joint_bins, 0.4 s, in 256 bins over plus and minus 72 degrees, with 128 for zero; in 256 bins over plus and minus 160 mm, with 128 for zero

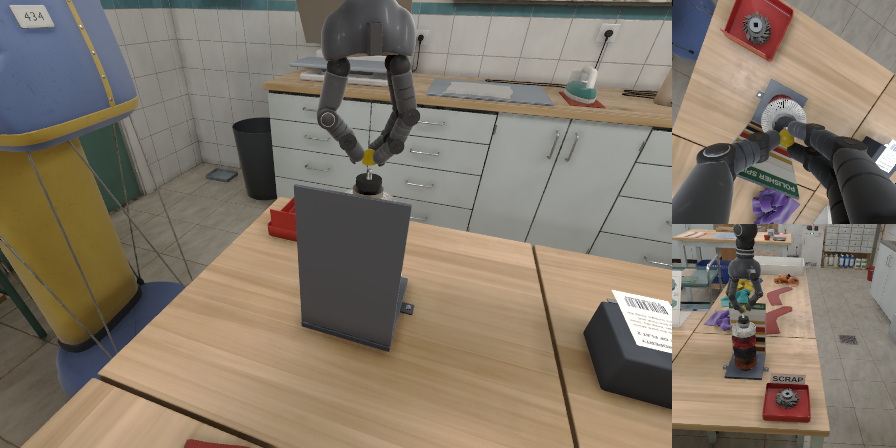R joints 119 32 -123 85 -73 23 123, 894 -264 288, 5 1 -100, 95 30 5, 8, tips 0 -16 176, 15 14 178, -15 15 177. Torso joints 699. Camera 952 -726 460, -18 82 -54, 97 22 1

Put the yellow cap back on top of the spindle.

127 128 128 128 129 127 128 0 128 128 128 128 128 128 128 128 128 128
